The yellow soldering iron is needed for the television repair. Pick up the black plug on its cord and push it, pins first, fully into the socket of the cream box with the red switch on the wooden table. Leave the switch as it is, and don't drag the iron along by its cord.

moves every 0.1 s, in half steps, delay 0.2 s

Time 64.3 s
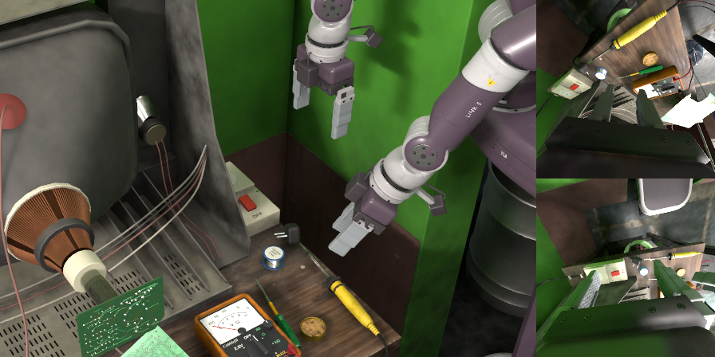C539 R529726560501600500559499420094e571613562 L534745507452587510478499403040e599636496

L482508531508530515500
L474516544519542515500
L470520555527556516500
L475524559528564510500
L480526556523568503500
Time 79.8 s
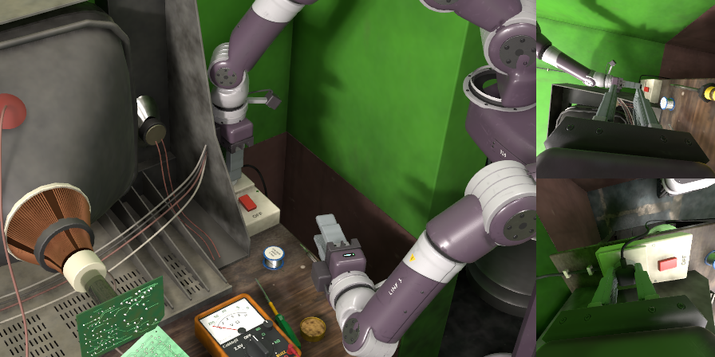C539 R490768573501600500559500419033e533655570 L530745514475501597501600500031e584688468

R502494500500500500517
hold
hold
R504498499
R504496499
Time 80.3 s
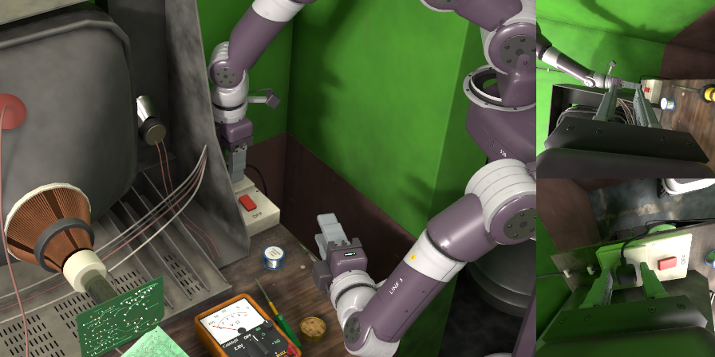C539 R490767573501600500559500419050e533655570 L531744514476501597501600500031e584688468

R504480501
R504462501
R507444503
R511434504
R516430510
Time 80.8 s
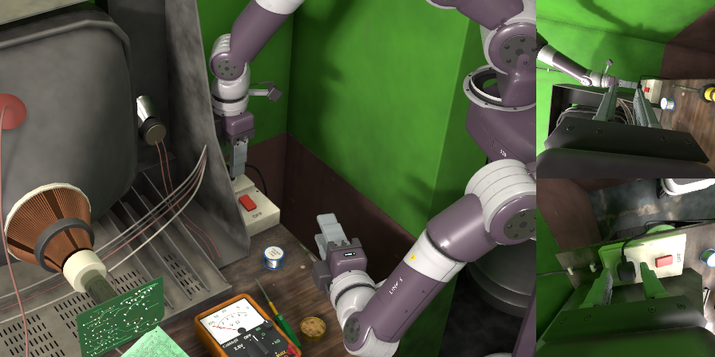C539 R490761574500600500559500419050e535649570 L530745514476501597501600500031e584688468

R520432511
R520444511
R518458509
R511478506
hold
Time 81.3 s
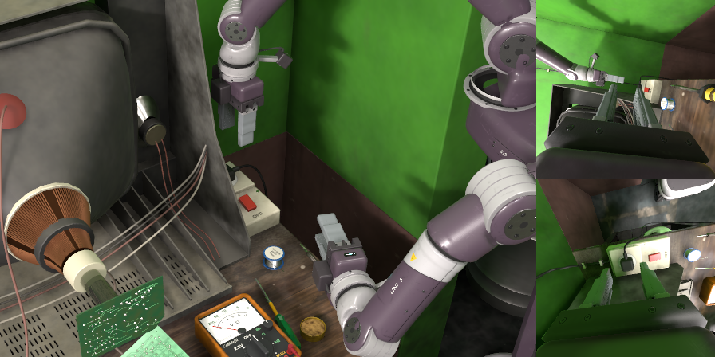C539 R494746576500600500559500419050e542637571 L531744514476501597501600500031e584688468

hold
R502498500
hold
hold
hold
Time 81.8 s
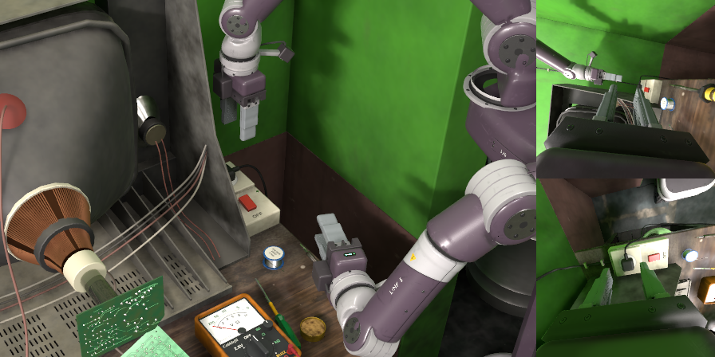C539 R494745577501600500559500419050e542637571 L530745514476501597501600500031e584688468

hold
hold
hold
hold
hold
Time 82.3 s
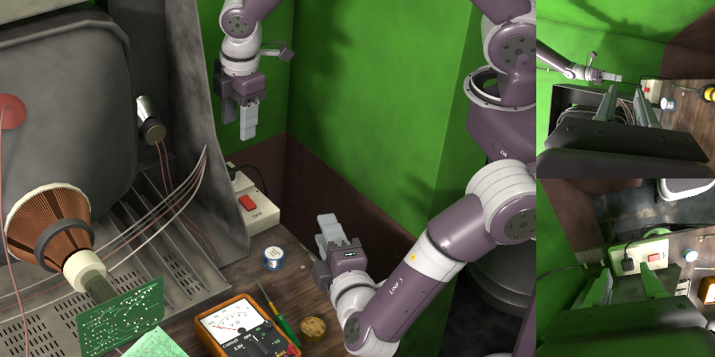C539 R494745577501600500559500419050e542637571 L530745514476501597501600500031e584688468

done
